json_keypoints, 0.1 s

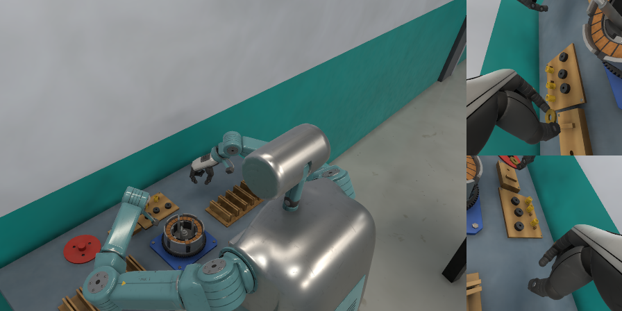R 562 -166 94, 5 -7 -100, 76 65 0, 14, tips 15 26 125, 16 67 125, 6 43 74. L 585 120 89, 29 18 -94, -53 85 0, 12, tips 15 -27 124, 15 -64 126, 6 -44 70. Base. Camera -261 653 1142, 50 -61 -62, -72 -69 9
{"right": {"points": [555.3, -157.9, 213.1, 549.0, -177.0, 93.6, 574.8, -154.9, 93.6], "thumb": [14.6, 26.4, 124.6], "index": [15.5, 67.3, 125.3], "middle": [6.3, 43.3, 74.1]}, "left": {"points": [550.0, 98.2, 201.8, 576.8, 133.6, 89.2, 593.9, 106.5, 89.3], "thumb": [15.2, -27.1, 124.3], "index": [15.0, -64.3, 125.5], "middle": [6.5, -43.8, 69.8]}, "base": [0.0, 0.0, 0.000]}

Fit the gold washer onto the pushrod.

{"right": {"points": [555.2, -158.0, 213.2, 548.7, -177.2, 93.7, 574.9, -154.8, 93.6], "thumb": [14.7, 26.0, 124.7], "index": [14.7, 68.0, 125.9], "middle": [6.2, 43.2, 74.2]}, "left": {"points": [516.8, 72.2, 229.9, 542.3, 106.4, 117.3, 555.2, 91.1, 117.3], "thumb": [15.3, -30.1, 123.6], "index": [15.3, -61.0, 125.6], "middle": [6.4, -43.6, 70.3]}}
